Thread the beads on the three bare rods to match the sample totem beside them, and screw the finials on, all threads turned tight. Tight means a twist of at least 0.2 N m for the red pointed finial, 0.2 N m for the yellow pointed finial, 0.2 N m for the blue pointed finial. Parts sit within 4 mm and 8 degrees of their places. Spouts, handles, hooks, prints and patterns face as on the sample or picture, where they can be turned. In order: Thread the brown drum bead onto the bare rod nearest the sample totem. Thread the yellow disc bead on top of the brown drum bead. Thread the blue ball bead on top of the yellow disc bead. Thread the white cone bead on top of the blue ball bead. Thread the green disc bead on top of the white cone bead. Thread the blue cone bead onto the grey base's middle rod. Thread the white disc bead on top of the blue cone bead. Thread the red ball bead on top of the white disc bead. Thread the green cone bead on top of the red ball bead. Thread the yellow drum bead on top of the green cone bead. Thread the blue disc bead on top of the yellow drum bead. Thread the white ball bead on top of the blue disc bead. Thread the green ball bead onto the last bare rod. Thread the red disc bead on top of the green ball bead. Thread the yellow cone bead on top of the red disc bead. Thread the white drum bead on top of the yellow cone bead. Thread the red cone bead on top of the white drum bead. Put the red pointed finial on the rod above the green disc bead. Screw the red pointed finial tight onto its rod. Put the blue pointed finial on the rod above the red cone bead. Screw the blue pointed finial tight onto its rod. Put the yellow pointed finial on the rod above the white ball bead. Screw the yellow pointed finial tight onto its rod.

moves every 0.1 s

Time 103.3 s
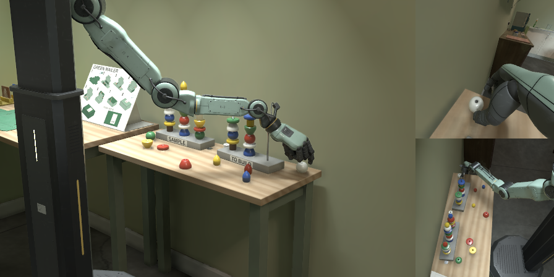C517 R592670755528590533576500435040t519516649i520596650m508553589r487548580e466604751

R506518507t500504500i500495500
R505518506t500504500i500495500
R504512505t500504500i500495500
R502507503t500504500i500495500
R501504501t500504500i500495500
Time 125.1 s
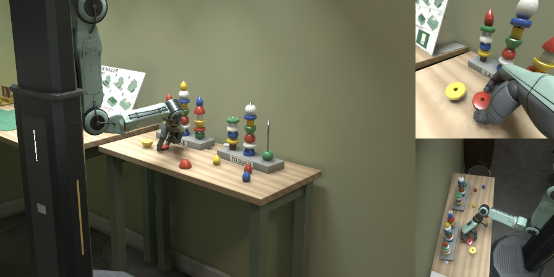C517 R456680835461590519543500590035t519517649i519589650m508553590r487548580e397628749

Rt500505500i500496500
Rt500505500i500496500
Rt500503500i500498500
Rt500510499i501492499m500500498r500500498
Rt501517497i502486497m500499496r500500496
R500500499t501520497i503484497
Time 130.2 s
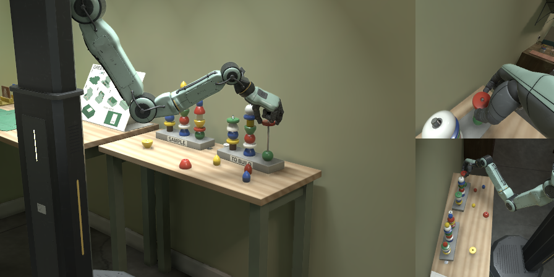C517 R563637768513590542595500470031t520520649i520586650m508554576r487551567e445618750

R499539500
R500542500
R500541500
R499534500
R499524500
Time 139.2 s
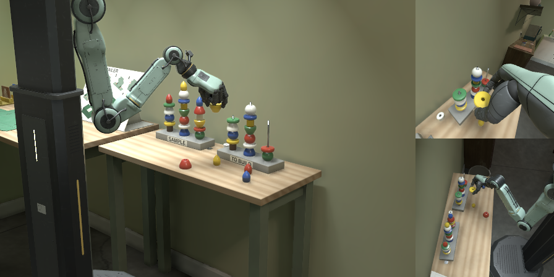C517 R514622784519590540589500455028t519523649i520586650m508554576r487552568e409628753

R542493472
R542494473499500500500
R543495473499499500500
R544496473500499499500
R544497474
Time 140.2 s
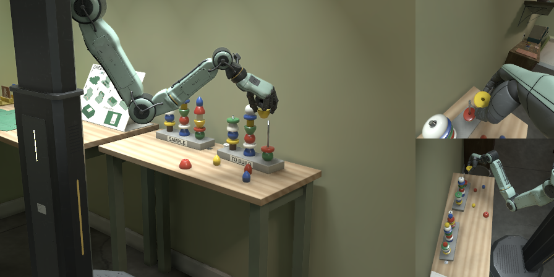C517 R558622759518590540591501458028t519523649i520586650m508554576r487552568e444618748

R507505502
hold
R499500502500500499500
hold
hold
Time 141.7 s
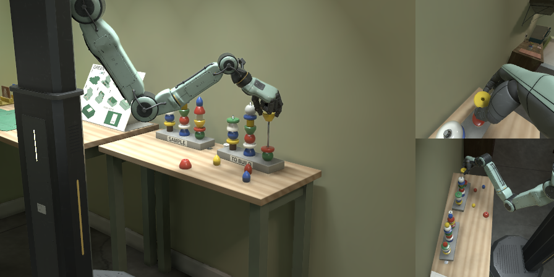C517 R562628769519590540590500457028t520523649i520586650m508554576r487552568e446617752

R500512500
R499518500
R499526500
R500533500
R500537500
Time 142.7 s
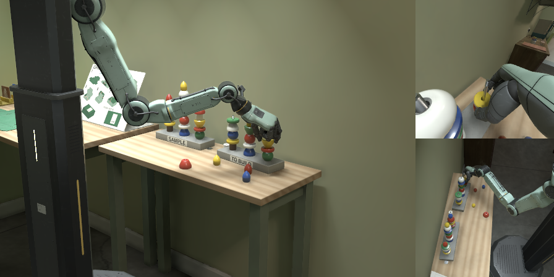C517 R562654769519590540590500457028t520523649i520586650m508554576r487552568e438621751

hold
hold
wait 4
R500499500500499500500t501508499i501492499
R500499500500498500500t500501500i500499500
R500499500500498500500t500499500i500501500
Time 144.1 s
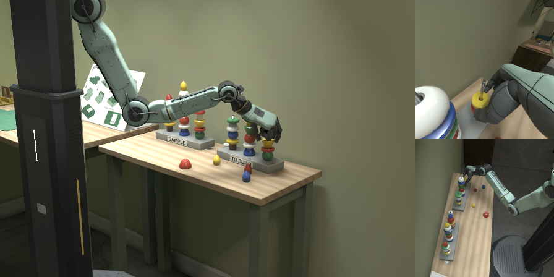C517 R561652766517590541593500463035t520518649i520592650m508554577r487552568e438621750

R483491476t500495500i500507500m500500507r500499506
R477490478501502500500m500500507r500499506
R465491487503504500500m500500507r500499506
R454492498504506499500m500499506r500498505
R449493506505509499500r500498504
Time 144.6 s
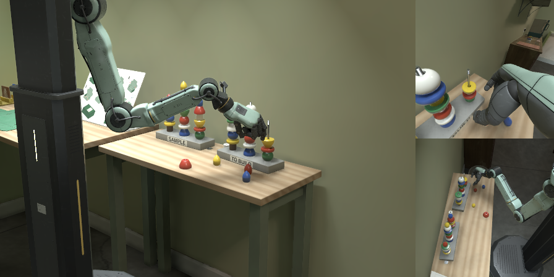C517 R543647759521588543590500456041t520515649i520597650m508553588r487549578e423626748

R449492513505510499500
R453490519505509500500
R458487526504507501500
R467483534502504503500
R478479541500500505500
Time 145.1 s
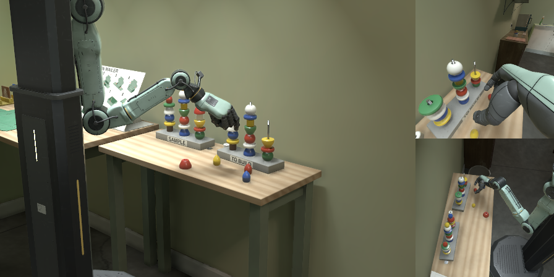C517 R521639773526585545583504444041t520515649i520597650m508552589r487548579e401628750

R491478546498496508500
R502479549496492509500
R510482550494488509500
R514485549493486509500
R514489546493485508500
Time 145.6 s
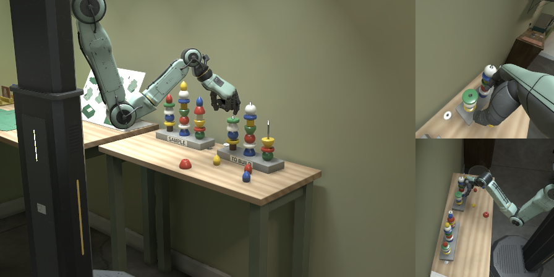C517 R523630798505592539590512459041t520515649i520597650m508552589r487548579e422625758

R514494542493485507500
R513499538493484507500
R512503536492484506500
R510508533493484504500
R507513531493484503500
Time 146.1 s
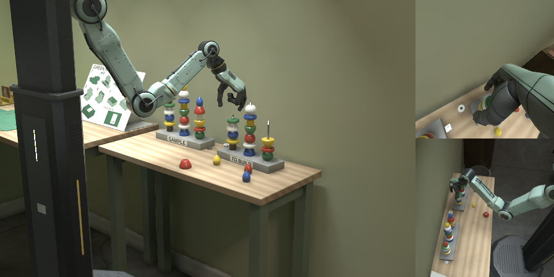C517 R528632818485596523597519485041t520515649i520597650m508552589r487548579e440617771

R504520527493484503500
R502527524494484503500
R499537519495484502500
R496545514495485502500
R493549508496487502500
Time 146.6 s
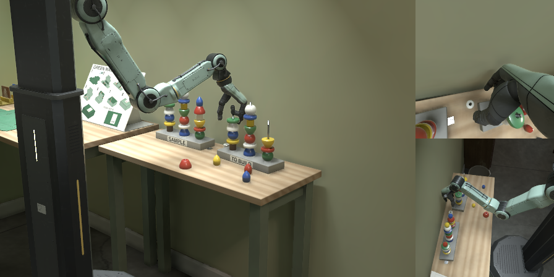C517 R528651828474597505596525512041t520515649i520597650m508552589r487548579e443615776

R493549503498489501500
R496542501500494500500
R499531501501497500500
R500517500
hold
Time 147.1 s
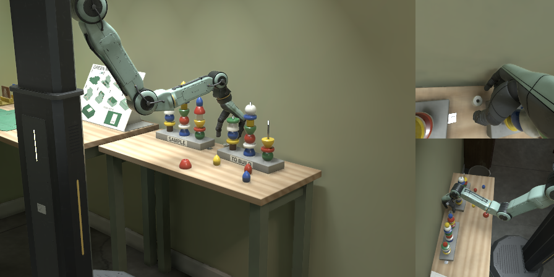C517 R526668828473596501594527521041t520515649i520597650m508552589r487548579e441616774

hold
hold
R500507501t500504500i500497500
R500514501t500505500i500495500
R499518501t500505500
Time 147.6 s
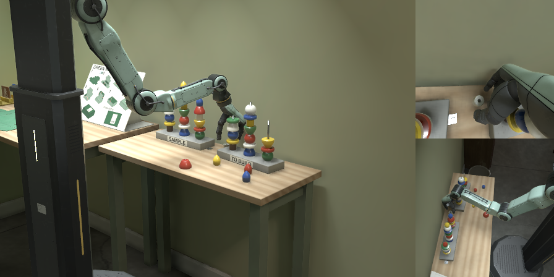C517 R526671829473596502594526521035t520518649i520593650m508552589r487548579e440617774

R499518501t500504500i500495500
R499515501t500504500i500495500
R500511501t500504500i500495500
R500506501t500504500i500495500
R500503500t500504500i500495500
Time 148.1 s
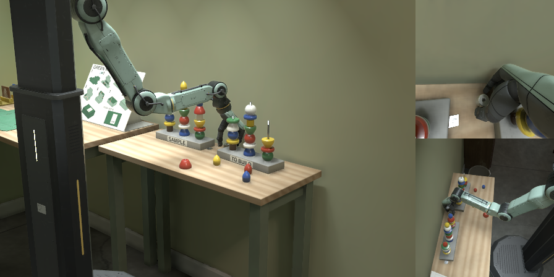C517 R526678829473596502594526521026t520524649i520586650m508552589r487548579e440617774

Rt500504500i500495500
Rt500505500i500495500
Rt500505500i501495500
Rt500505500i501495500
Rt500505500i501495500
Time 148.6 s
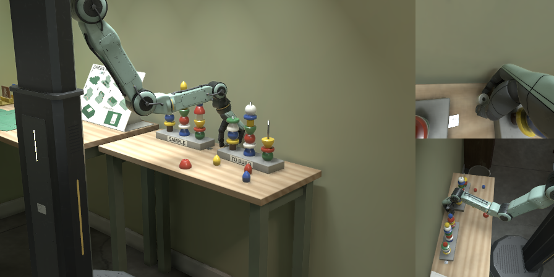C517 R526678829473596502594526521017t520530649i521580650m508552589r487548579e440617774

Rt500501500i500499500
Rt500507498i500493498m500500499r500500499
Rt501514496i501487496m500500496r500500496
Rt501518495i502483495
Rm500500496r500500496
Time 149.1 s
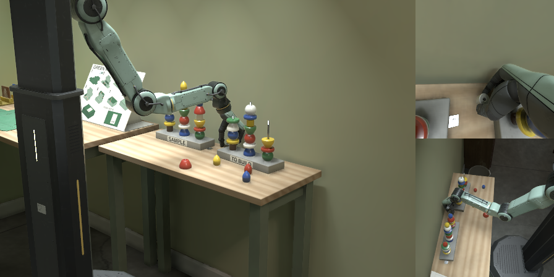C517 R526678829473596502594526521013t519533648i520578650m508553585r487548576e440617774

R500493500t502517496i503482495m500500496r500500497
R499481501500501500500m500500496r500500497
R499467501500502500500m500500496r500501497
R497455500500504500500m500500496r500501497
R497448498500505500500
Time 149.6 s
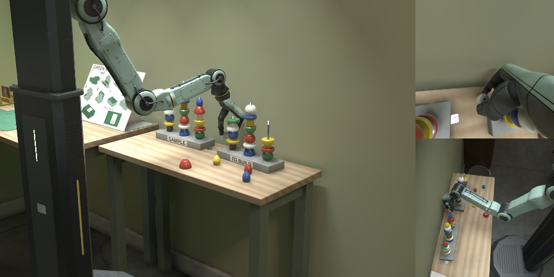C517 R525662829474596503595525517013t519533648i521578650m508553579r487549571e440617774

R499446496500506500500m500500497r500501497
R502447492501506501500
R505448487501506502500m500501498r500501498
R509450481502507501500
R513453475502508501500r500502499
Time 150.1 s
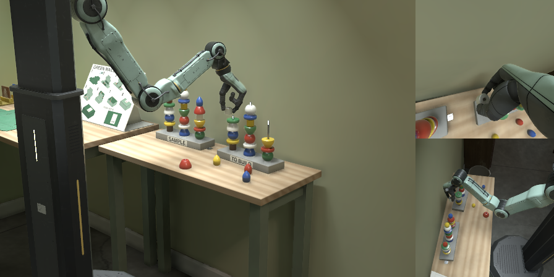C517 R528634822475596510597525505013t519533648i521578650m508554576r487551568e446613776

R516458469502507501500
R518462465503507501500
R520467462503507501500
R522471459502507501500
R523476457502507500500
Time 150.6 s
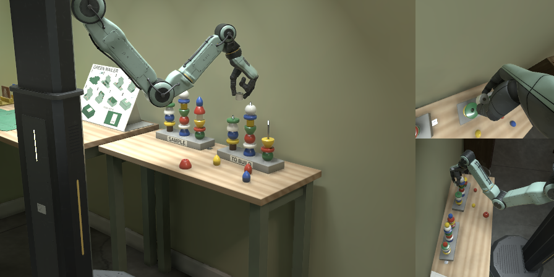C517 R538615802476595518596526493013t519533648i521578650m508554576r487552567e458607770

R523480456501507500500
R522485454500507500500
R522490453500507500500
R523498453499507500500
R523506453497507500500
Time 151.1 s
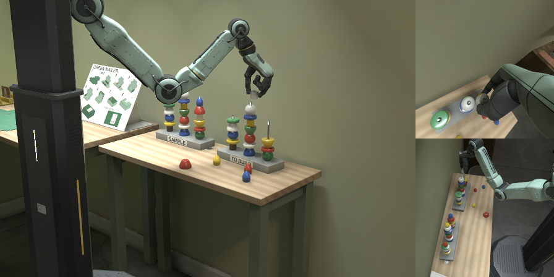C517 R551610777478595522594526481013t519533648i521578650m508554576r487552567e467602759

R522516457495507501500
R522526464494506501500
R519531476494504500500
R514530490495502500500
R507521500
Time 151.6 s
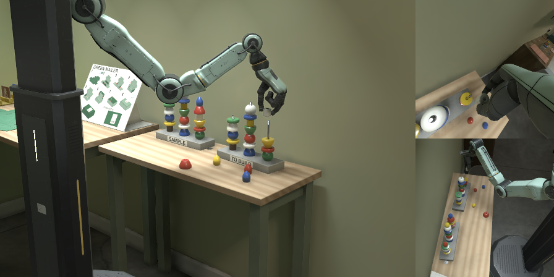C517 R561624762477596515592527471013t519533648i521578650m508554576r487552567e469601754

R502509503
R500502502t503516496
hold
hold
hold
hold
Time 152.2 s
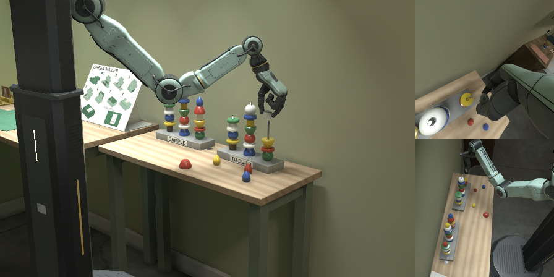C517 R561625763478596515592526471013t520533648i521578650m508554576r487552567e468601754

R500500501
hold
hold
R501500505499500498500
R502500511499500497500
R502501514498500496500
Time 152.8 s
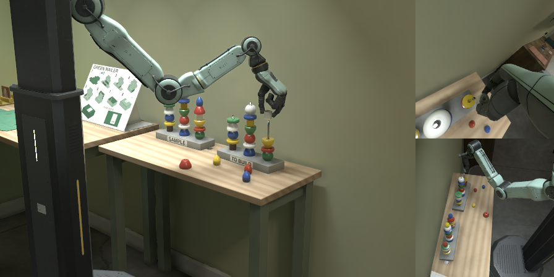C517 R562626766481597513593523470013t520533648i521578650m508554576r487552567e467602755

R502502513498500496500
R502503510
R501504505500500499500
R500506502500500499500
R500506501
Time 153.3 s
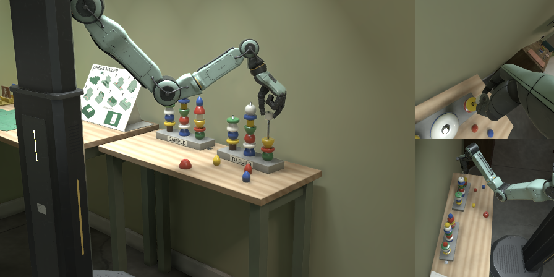C517 R563628769484598512594519470014t520533648i521578650m508554576r487552567e465603758

R500507500
R500508500
R500513500
R500518500
R499527500
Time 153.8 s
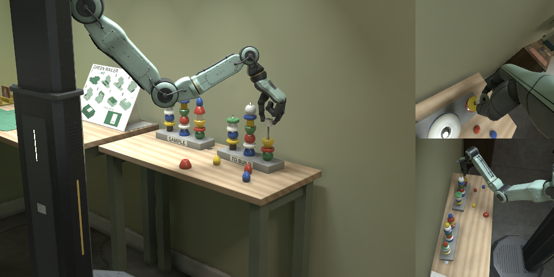C517 R563636769484598512594519470013t520533648i521578650m508554576r487552567e463605758

R500532500
R500529500
R500520500
R499510500
R499503500
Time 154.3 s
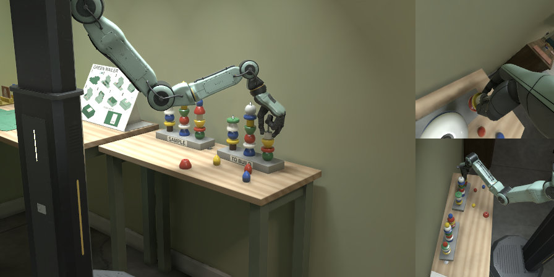C517 R563647769484598512594519470013t520533648i521578650m508554576r487552567e460608757

hold
hold
R500499500500499500500t501508498i501491497
R500499500500498500500t501500500i500499500
R500499500500498500500t500499500i500501500
R500500500500498500500
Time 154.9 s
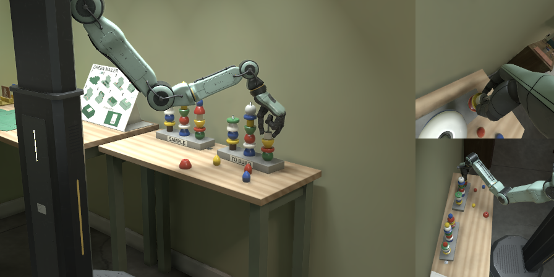C517 R563647769484598511594519473016t520531649i521580650m508554576r487552567e460608757

R500500500500497500500t500499500i500501500
R500499499
R497497491500499500500t500495500i500505500m500500501r500500501
R493494483500499500500t500492500i499508500m500499506r500498505
R487492480501498500500t499490500i499511500m500500507r500499506
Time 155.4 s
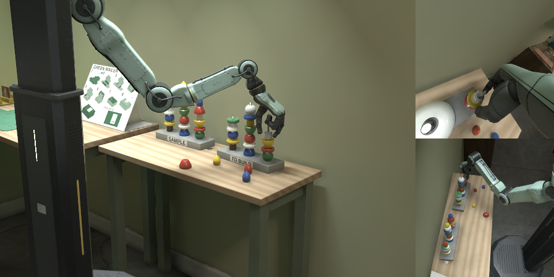C517 R561645764484598511595519476025t520525649i520587650m508553580r487551570e459609755

R480491482501495500500t499489500i499511500m500500507r500499506
R469496487502490499500t500489500i500511500m499500507r500499506
R459502493503486499500t500491500i500509500m499499506r500498505
R456507498504484499500r500498504
R459509501504483499500m500500502
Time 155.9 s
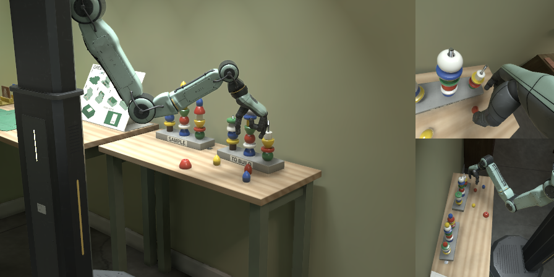C517 R542645760484598512599516499045t519512649i520601650m507552589r487548579e444618750

R463510503504483499500r500500502
R465511504505483499500r500500501
R466511505505483499500
R466511505504483499500
R467512505504483499500
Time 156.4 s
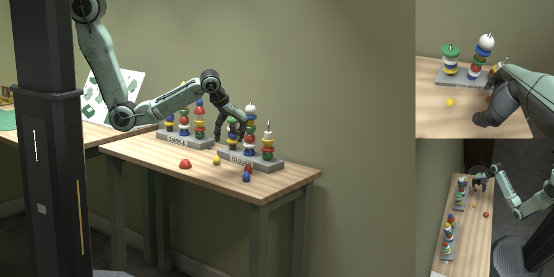C517 R522651762483598514594512532046t519511649i520601650m508553590r487548580e427624747

R467512506505483499500
R467513506505483499500
R467513506504483498500
R466514507504483499500
R464516509504483499500
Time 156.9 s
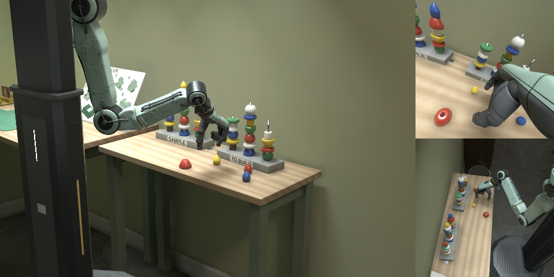C517 R503658766482597516579505561046t519511649i520601650m508553590r487548580e413627748

R461518509504484499500
R460519509504485499500
R468518508503489499500
R478515506501494500500
R489508503
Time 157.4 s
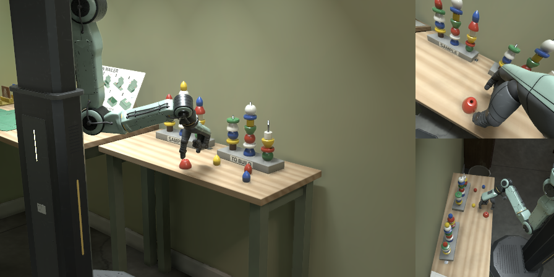C517 R487667771481597516565500576046t519511649i520601650m508553590r487548580e399629750

R497502500
hold
R500500500
R500502501t500502500
R497508502t500506500i500497500
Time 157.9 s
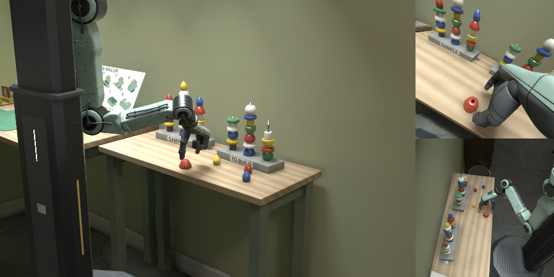C517 R486668771480597516565500576045t519512649i520601650m508553590r487548580e399629750

R494516504
R492521506t500505500i500497500
R492522507t500504500i500496500
R493518506t500504500i500496500
R495513504t500504500i500495500
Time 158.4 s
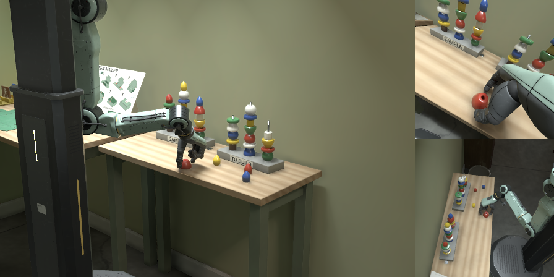C517 R482679774480597516565501576035t519520649i520595650m508553590r487548580e393628751

R498507502t500503500i500495500
R499503501t500503500i500494499
Rt500503500i500494499
Rt500504500i500494500
Rt500504500
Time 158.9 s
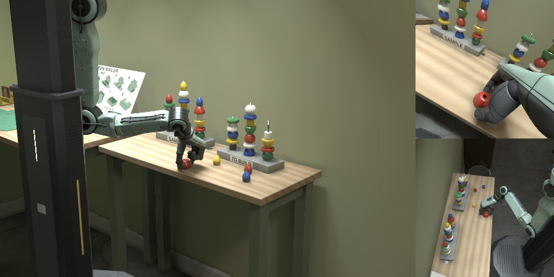C517 R482680774480597516565501576029t519522649i520588650m508553589r487548580e392628751

R500501500501500500500t500502500i500498500
Rt501510498i501492498m500500498r500500498
Rt501517497i502485497m500500496r500500496
Rt501519496i502483496
Rt501520496i502482496m500500496r500500496
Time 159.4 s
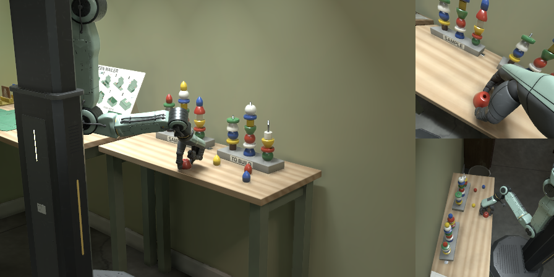C517 R482680774480597517565500576026t520524648i520586650m508553586r487548576e393628751

R500499500t501520496i502482496m500500496r500500497
R503490499500501500500m500500496r500500497
R509479498500503500500m500500496r500501497
R520470494500507500500
R530466490500511500500m500500496r500501497
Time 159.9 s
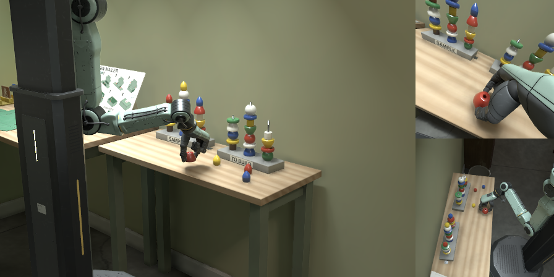C517 R488670772482597518571500571026t520524648i520586650m508553580r487549571e396628750

R537467488500514500500
R541470488500516500500m500501497r500501497
R542473489500517500500
R541476489500518500500
R540478489500518499500r500501499
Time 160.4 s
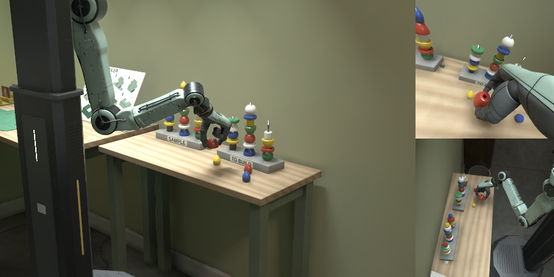C517 R511655766488596523589501545026t520524648i520586650m508554576r487551568e411628748

R540479489500517499500
R539479490500517500500
R540479490500518499500
R541479491499518499500
R542479492499518499500
